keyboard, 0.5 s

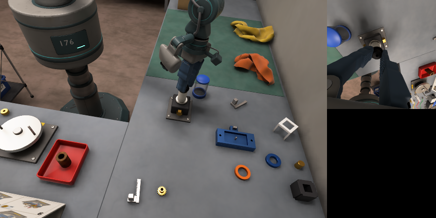R 90 462 484, -12 99 -13, -67 -17 -72, 22. Camera 1390, 5 77 64, 100 -6 0

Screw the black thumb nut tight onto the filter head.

> a1 f5 w1 e7 x5
